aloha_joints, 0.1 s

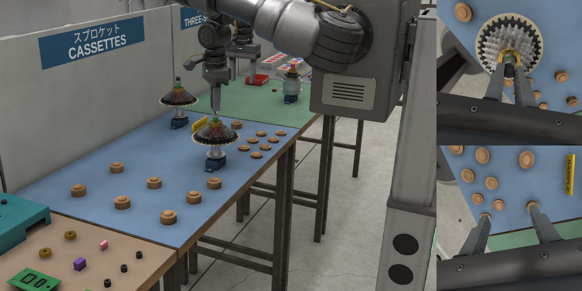R joints 115 32 -121 111 -66 13 76, 498 -248 218, 0 0 -100, 100 0 0, 60. L joints 108 0 -111 100 -66 14 55, 468 9 197, 0 0 -100, 71 -71 0, 16. Torso joints 824. Base. Camera -190 1253 648, 43 -82 -38, -89 -46 0
[1.879, -0.002, -1.938, 1.743, -1.157, 0.246, 0.952, 0.15, 2.004, 0.561, -2.118, 1.945, -1.154, 0.231, 1.335, 0.55, 0.824, 0.000, 0.000, 0.000]

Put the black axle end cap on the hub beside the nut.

[1.877, -0.003, -1.939, 1.744, -1.157, 0.243, 0.953, 0.00, 2.004, 0.561, -2.118, 1.945, -1.154, 0.231, 1.335, 0.55, 0.824, 0.000, 0.000, 0.000]
